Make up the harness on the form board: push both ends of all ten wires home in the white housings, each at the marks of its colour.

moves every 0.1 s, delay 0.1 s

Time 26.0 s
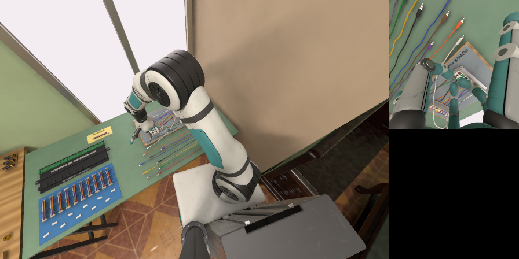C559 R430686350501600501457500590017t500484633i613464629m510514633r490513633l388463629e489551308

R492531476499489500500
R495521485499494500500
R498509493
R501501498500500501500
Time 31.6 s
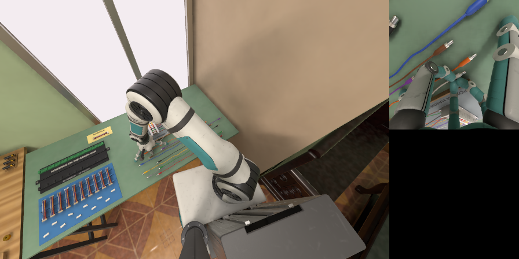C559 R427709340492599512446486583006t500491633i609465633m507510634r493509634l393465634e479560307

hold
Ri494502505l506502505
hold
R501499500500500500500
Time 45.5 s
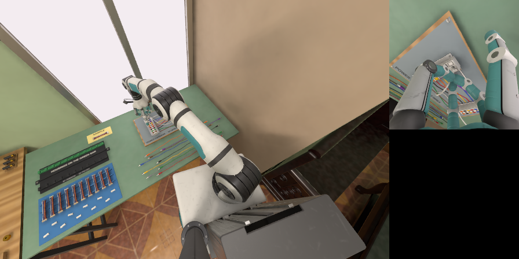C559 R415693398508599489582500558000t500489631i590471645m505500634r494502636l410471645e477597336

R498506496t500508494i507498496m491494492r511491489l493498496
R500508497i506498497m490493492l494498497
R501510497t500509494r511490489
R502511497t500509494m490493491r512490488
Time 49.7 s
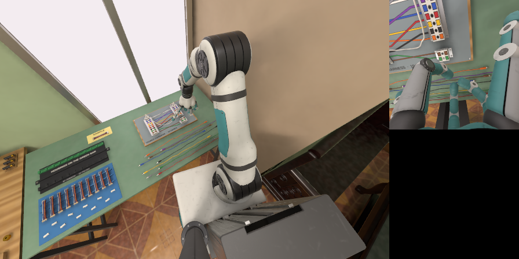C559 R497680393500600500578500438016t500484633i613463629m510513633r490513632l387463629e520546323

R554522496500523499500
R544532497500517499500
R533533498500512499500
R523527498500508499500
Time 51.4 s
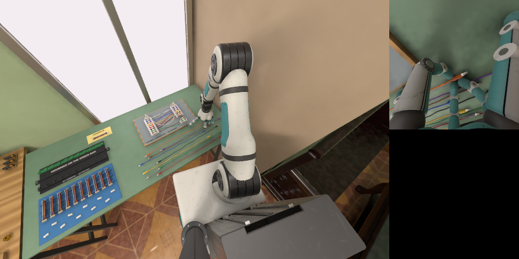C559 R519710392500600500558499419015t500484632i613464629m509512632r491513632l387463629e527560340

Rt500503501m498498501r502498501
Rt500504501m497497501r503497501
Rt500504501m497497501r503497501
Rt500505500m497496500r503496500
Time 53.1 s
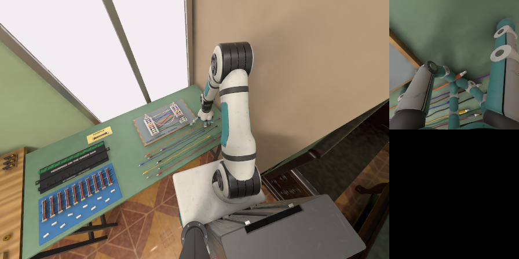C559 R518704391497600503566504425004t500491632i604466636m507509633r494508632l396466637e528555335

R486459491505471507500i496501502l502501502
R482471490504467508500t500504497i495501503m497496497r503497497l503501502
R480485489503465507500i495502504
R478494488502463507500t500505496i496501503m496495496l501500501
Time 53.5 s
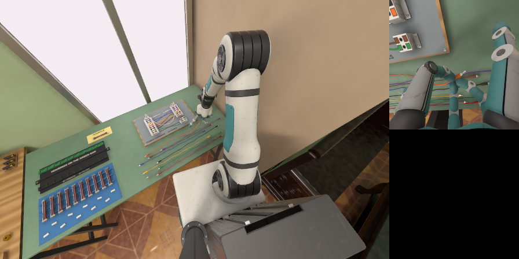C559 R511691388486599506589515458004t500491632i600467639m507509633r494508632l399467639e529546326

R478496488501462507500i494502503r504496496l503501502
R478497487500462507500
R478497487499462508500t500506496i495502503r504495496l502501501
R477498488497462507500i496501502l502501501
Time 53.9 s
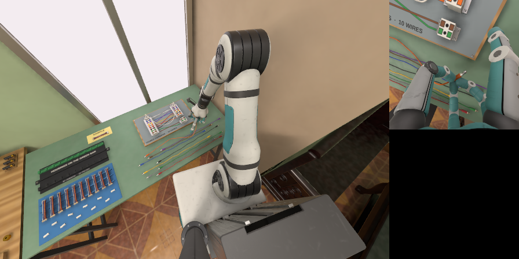C559 R501690382476597496596524512004t500491632i594469642m507509633r494508632l403468641e527547326

R477500490496463506500i496501502l503501502
R480512496495472504500m496494495l504501502
R485525503494483501500
R489530507494492498500t500505496i499501501m496495496r504496496
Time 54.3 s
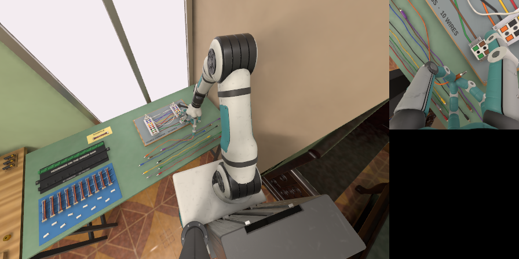C559 R491693379476594477579533552004t500491632i590470644m507509633r494508633l406469643e521555335

R494526508495498497500t500504497i499501501m497496497r503497497l503501501
R498515505
R500505501l503501501
Rl502501501
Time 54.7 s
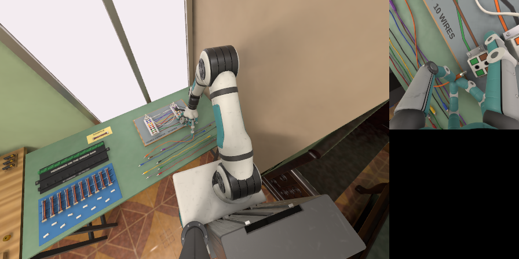C559 R489703381480593471577534554004t500491632i589471645m507509633r494508633l409470644e518563340

hold
R501499500
R501500502
R499501506
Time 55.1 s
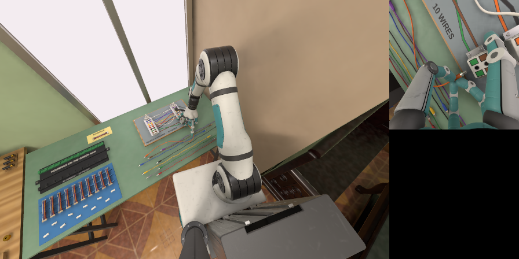C559 R489703382479593471577534554004t500491632i589471645m507509633r494508633l411471645e518563341

R498501507
R497497504
R497493501
R497491501t500505496m497495496r504496496
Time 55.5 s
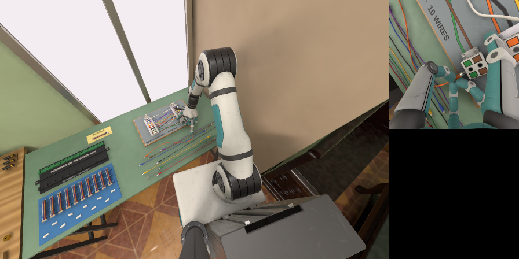C559 R487703384479593471577534554004t500491632i589471645m506510633r493508633l411471645e518564341

R498492502m497493495
R498493504t500506495m497492494r505496496
R498493505m497492494
R498493507
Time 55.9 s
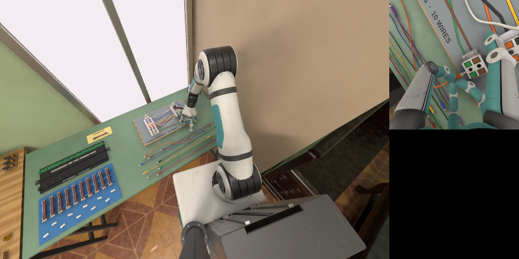C559 R486700384480593470577534553005t500491632i589471645m505511634r492507632l411471645e517563341

R499493507
R499494506
R500495504
R500496504
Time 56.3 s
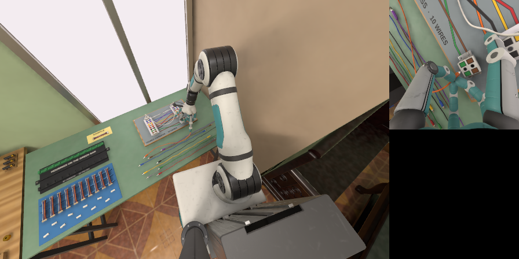C559 R486698387479593471577534554003t500491632i589471645m506507632r493508632l411471645e518563340

R500497505t500505497m497497497r504497497
R499498505
R499499504
R499499504t500503498m498498498r503498498
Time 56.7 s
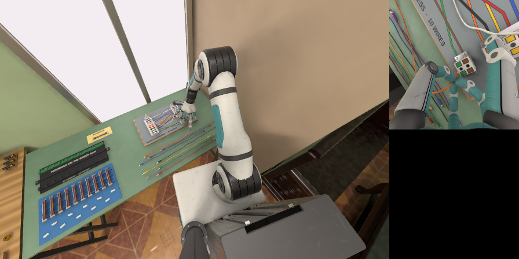C559 R485697389479593471577534553003t500491633i589471645m506507633r493508632l411471645e517564341

R501494500501500500500i503499499l497499499
R505483492502500498500i504498498l496499498
R509471485504500497500t500503497i504498498m497498498r503497498l496499498
R511465482505500496500t500504497i501499499m497498497l498499499
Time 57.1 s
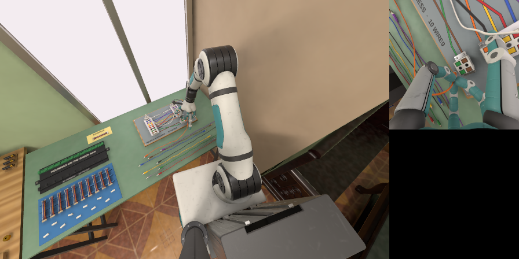C559 R487690387482595474578530554003t500491633i593470644m507507633r493508633l408470644e519557335

R508463486506500494500i499500500m496497497r504496497l501500500
R499464500508500492500i498501501l503501501
R489470515510500491500t500505496i498501501
R480484530509500491500i498501501m496497496r504495496l502501501
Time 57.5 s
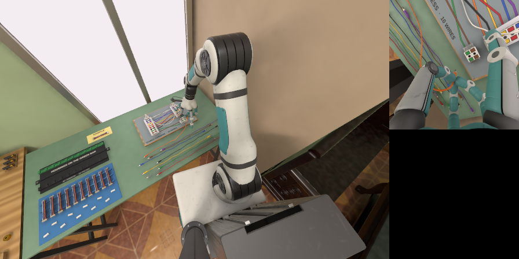C559 R487677386490598484581517557003t500491633i592470644m506507633r493508633l409471644e518547324

R475497538507500492500i498501501
R474505540505500493500m496496496r505495496
R479512533503500494500t500506495
R489526517499500495500m495496496r505495495
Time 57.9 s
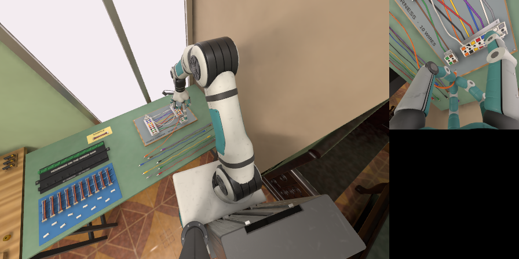C559 R477677402502600493582502558003t500491633i590471645m507507633r493508633l410471645e510557332

R496534504496500496500t500507494
R495531497497500497500r505494495
R494521495498500499500m495495495
R497510496
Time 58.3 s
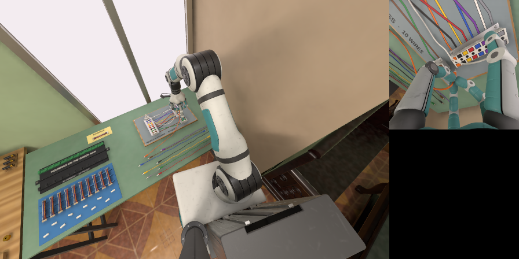C559 R474690404508599489582500558003t500491633i590471645m506507633r493508633l411471645e505567338

R500502499500500500500
hold
hold
R504499499
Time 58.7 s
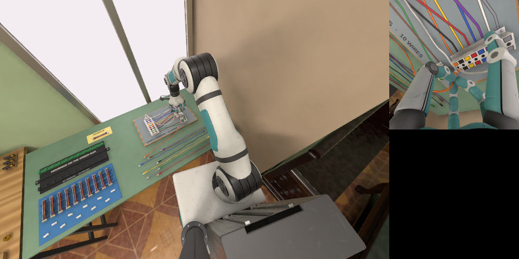C559 R473691404509599488582500558003t500491633i590471645m506507633r493508633l411471645e504567339

R505499499
R504498500
hold
hold
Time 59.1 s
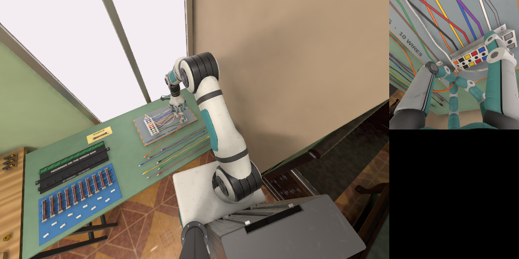C559 R474691404508599488582500558003t500491633i590471645m506507633r493508633l411471645e505567339

hold
R499503501
R497507503
R498508502
R500506500
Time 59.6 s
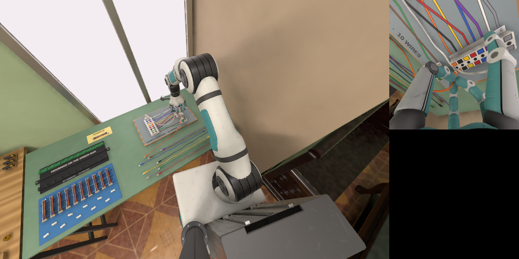C559 R473693405508599488582500558003t500491633i590471645m506507633r493508633l411471645e504569340

R501504499
R502504499
hold
hold
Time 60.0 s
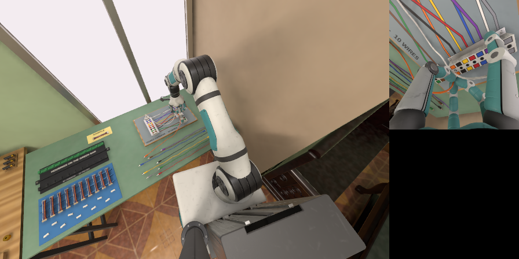C559 R473695405508599489582500558003t500492632i590471645m506507633r493508633l411471645e504570341

hold
R502503498t500509493i501500499m494494494r507493493l499499500
R501505498t500514488i503499498m491489489r510488488l497499499
R501507498t500519482i502499499m488485484r513484483l498499499
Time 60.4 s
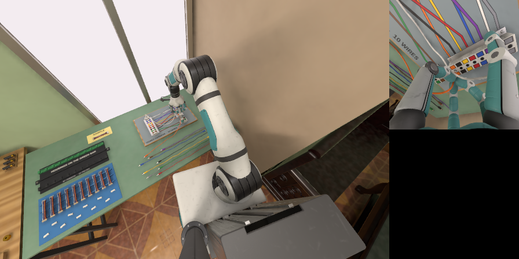C559 R473695405508599489582500558002t500492632i590471644m506507633r493508633l409470644e504570341

R502509498i500499500m488485483l501500500
R503510498t500519481i498500501
R503511497i498501501
R502510497l501500501
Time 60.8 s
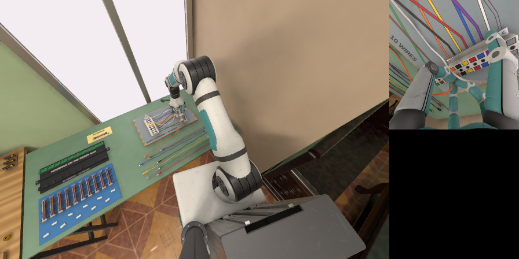C559 R473697406508599489582500558003t500492632i590470644m506507632r493507633l410471644e503571341

R503511497
hold
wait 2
R503509497t500517484i501500500m489486485r512485484l499500499
R503507497t500509491i510497495m494493491r508492491l490497494
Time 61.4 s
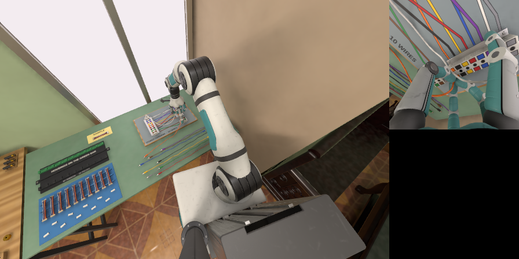C559 R472697406508599489582500558003t500492632i590471645m506507632r493508633l411471645e503571342

R503505497t500497498i516495490m500502498r501501497l483495489
R503502497t500492501m503506500r498505500l483495489
Rt500492503i512496491m504507502r498506502l488496491
Rt500494503i509497492m504506503r497506502l492497493
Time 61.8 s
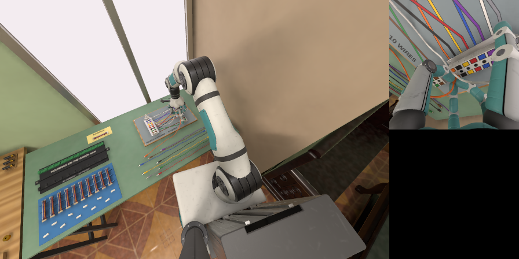C559 R473698405508599488582500558013t500485632i606466635m508512632r491511632l393465634e503571341

Rt500498501i507498494m501502501r499502501l495498495
hold
R502496499501500501500t500501500
R502481499503500502500m500499500l499500500
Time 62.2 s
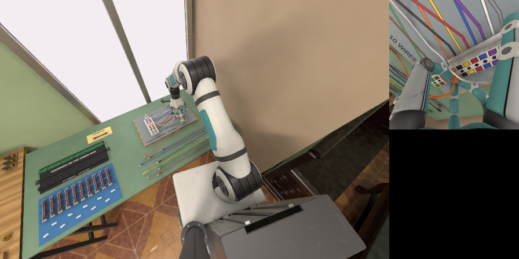C559 R473697405508599489582500558017t500483633i613464629m510514633r490513633l388463629e504570341

R501464498505499504500
R498452493507496505500
R493453485507491505500
R481470467504479504500
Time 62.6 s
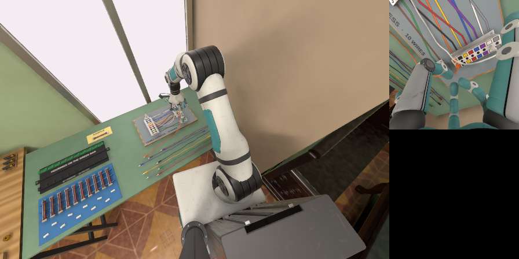C559 R471680402502600499578500563016t500484633i613464629m510513633r490513633l387463629e508556330

R471490451501468502500
R465501443500462500500
R464503441500461500500
R465502441500461500500
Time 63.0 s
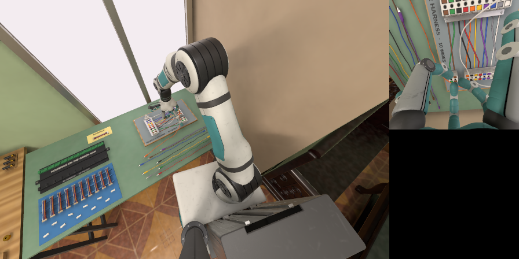C559 R457678379501600501534499594016t500484633i613464629m510513633r490513633l387463629e504548317

R466502442499461501500
R465502442499461501500
R465503442499461500500
R465505442499462500500
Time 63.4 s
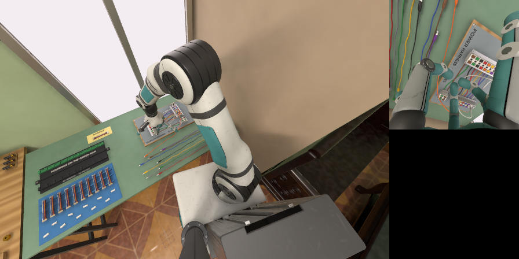C559 R441679353501600501475500597016t500484633i613464629m510513633r490513633l387463629e498545307

R467509445499464501500
R472521453499470501500
R478532463500478500500
R484534474500485500500
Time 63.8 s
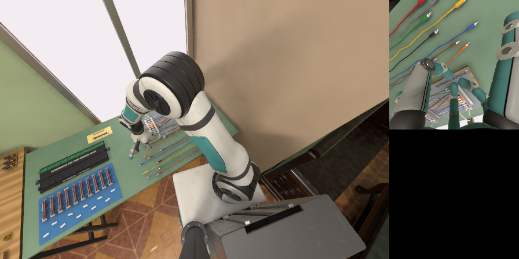C559 R428688333501600501435500576016t500484633i613464629m510513633r490513633l387463629e488549301

R490528482499490501500
R496515490499495501500
R500504497
hold
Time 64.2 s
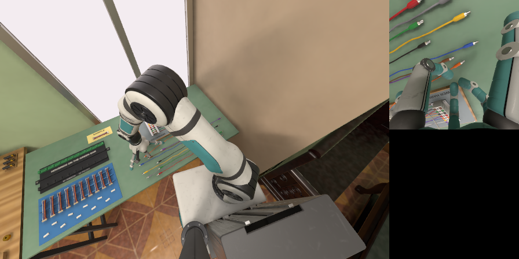C559 R426696328500600500428500569016t500484633i613464629m510513633r490513633l387463629e483553301

hold
R501499499
hold
R500508499498500498500
R499525500493501493500
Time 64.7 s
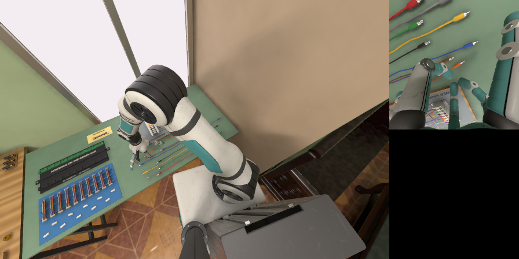C559 R425698328501600499428502569016t500484633i613464629m510513633r490513633l387463629e481555302

R499533501492501492500
R499529501495501495500
R501518500498500498500
hold
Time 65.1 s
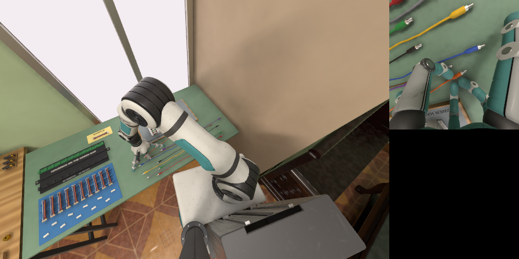C559 R425710328510599490429514570015t500484633i613464629m510512632r490512632l387463629e474565306

Rt500502500m499500501r501499501
Rt500505500m497497501r503497501
Rt500505500
Rt500505500m497497501r503497501
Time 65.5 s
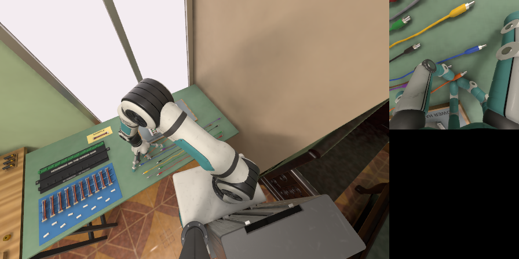C559 R425710328510599491429514569008t500488633i613464629m508510632r493509632l387463629e473566307

Rt500501500m500501501r503497501
Rm500501500r503496500
Rt500502499m499499499r501499499
Rt500505497i497501503m497497498r502498498l502501501
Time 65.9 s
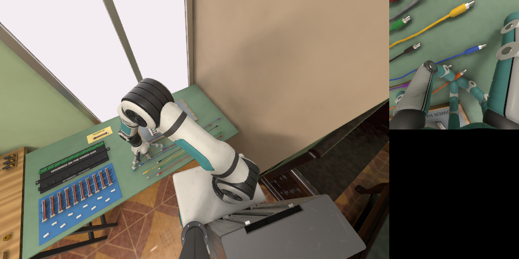C559 R425710328510599491429514569005t500489633i613464629m508509632r494507633l387463629e473566307

Ri495501504l504501503
R502501499i494502505r502498498l505501504
Rt500505497i494502505m497497498l506502505
Rt500505496i494502505m497496497r503497497l506502505
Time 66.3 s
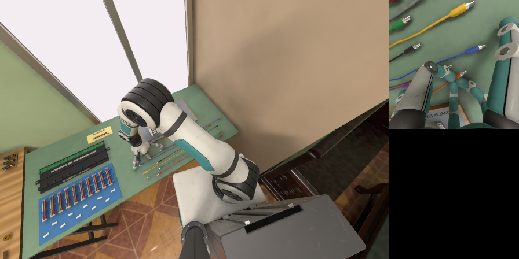C559 R425710328510599491429514569004t500490633i607465634m507509632r494507632l393465634e473566307

Rt500506496i494502505l506502505
R502499499500501500500t500506495i494502504m496495496r503496496l506502504
R503485500500502500500i494502504l506502504
R504471502500506499500t500506495i493502504l506502504
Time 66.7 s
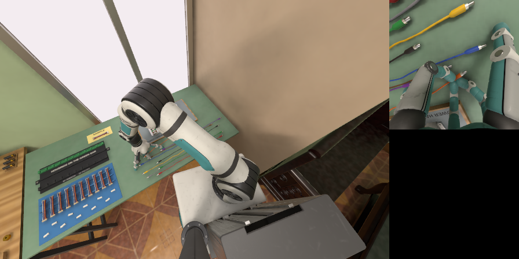C559 R425708328510599490430514570004t500491632i600468639m507509632r494508632l400467639e475564306

R508471508499518498500t500504497i493502504m497496497r503497497l507502504
R512482514498529496500i493502504l506502504
R514492517497535496500t500505497i494502503l505502503
R514497518497536496500t500505496m496495496r503496496
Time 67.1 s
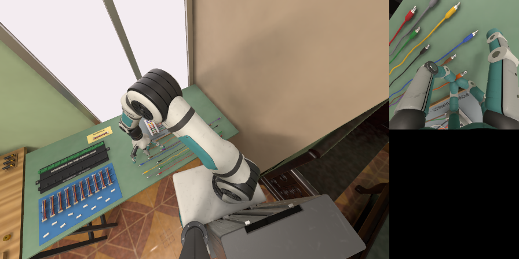C559 R429699333509598484462518591004t500491632i592470644m507509633r494508632l407470644e480560309

R515499517496536496500t500506496
R515500517496536497500t500506495
R515500517496536498500l501500500
R516499517496536499500
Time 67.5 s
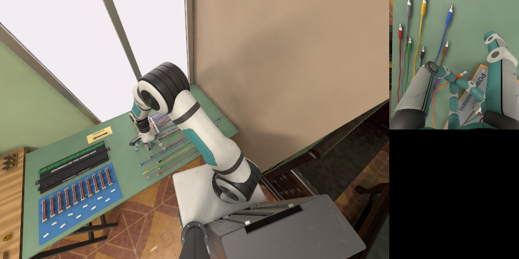C559 R435699341503597474516525595004t500491632i590471645m507509633r494508632l409470645e485560316

R516499517495536500500l501500500
R515500517495536500500r504495496l502501500
R515501517495536500500
R513501518496533501500
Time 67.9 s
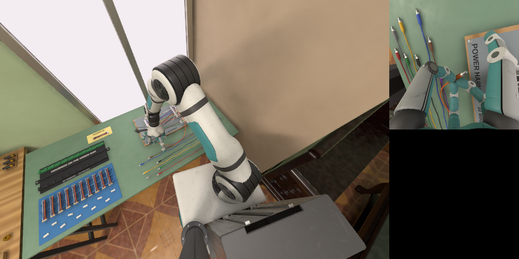C559 R441700348487594470564531570004t500491632i590471645m507509633r494508632l411471645e492559322

R505505519497522501500
R496509519499511501500
R495507512t500505496i499500501r503496496
Rt500504497m497496497r503497497
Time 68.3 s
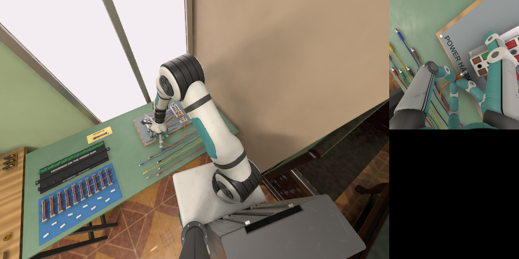C559 R440703356479593471577534554004t500491632i590471645m507509633r494508633l412471645e493563327

hold
hold
R500501504500500500500
R498502508
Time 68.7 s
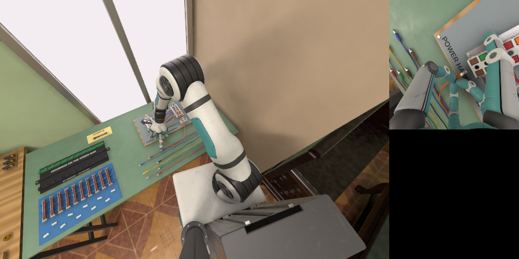C559 R440703357479593471577534554004t500491632i589470646m507509633r494508633l412471645e493563328

R497499505
R497494501t500505496m496495496r503496496
R497492501t500506496
R498491502t500506495m496494495r504495495
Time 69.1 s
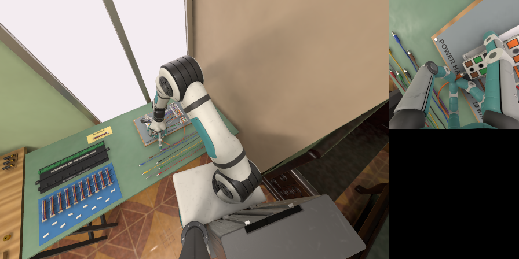C559 R439702358479593471577534554004t500491632i589471646m506510633r493507632l412471645e492563328

R498491504
R498492505r505496496
R498493506
R498493506
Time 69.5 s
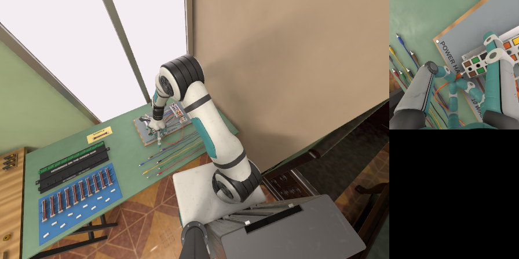C559 R438699359480593471577534554005t500491632i589471646m504511634r493507632l412471645e493562327

R499494507
R500495506t500505497m499495497r504497498
R500496505t500504497m498498498r503498498
R499496504t500504497i500500499m498498498r504497497
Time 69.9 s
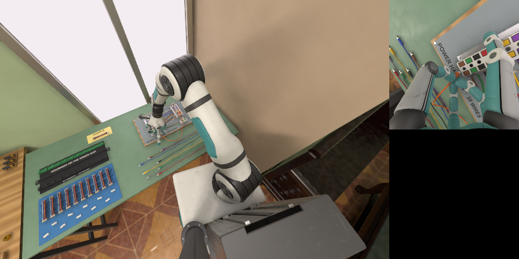C559 R437697362479593471577534554003t500491632i589471646m506507631r493508633l412471645e493563328

R499497504t500505497
R499498505
R499499504
R500497502t500503497m498499499r504496497
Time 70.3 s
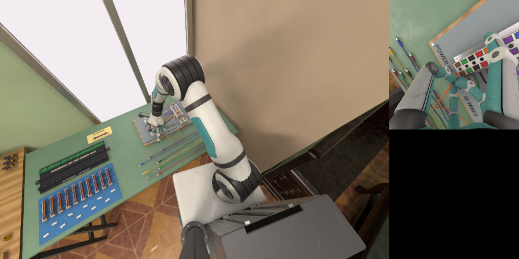C559 R436697364479593471577534554002t500492633i589471645m506507631r493508633l412471645e493563328

R503483497502500498500t500504497m498498499r504496496l499500500
R506468492505500496500r505495496
R505458490507500494500r504496496
R502457494508500493500m497498498r505495495
